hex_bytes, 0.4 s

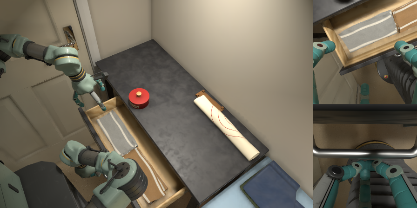R -260 1002 373, 9 99 7, 8 7 -99, 0, tips 0 -6 147, 6 4 146, -5 4 147. L -243 770 601, 23 97 2, 64 -14 -75, 109, tips 0 63 147, 54 -31 147, -54 -31 147. Base. Camera 1732, 1 80 60, 100 -2 0

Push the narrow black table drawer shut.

8D678782283E8787FEFD18008008008008008008008008008008008008008008003AA800800800800800800800800800800800800
